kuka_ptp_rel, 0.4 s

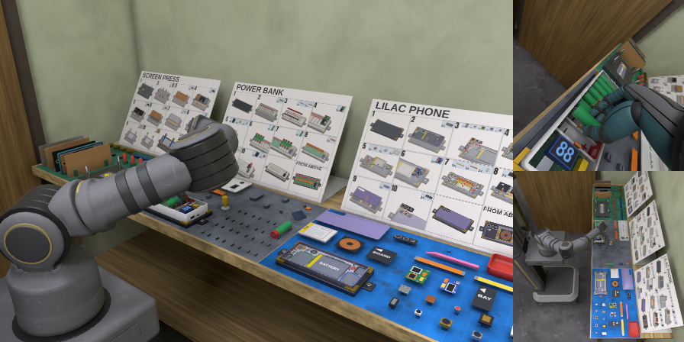R joints 50 70 84 103 -43 53 -51, 453 156 44, -1 0 -100, 1 100 0, 15, tips 13 24 105, 18 51 106, 3 51 106. Torso joints 489. Base. Camera -184 -594 494, 74 57 -37, 60 -80 -2

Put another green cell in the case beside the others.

PTP_REL {A1 0.27, A2 -13.50, A3 -4.03, A4 6.04, A5 -1.31, A6 -13.15, A7 23.83}
GRIP(28.9)
SET_thumb({thumb_x -0.1, thumb_y -8.2, thumb_z 0.2})
SET_index({index_x 0.1, index_y 10.1, index_z 0.1})
SET_middle({middle_x 0.0, middle_y 10.1, middle_z 0.1})
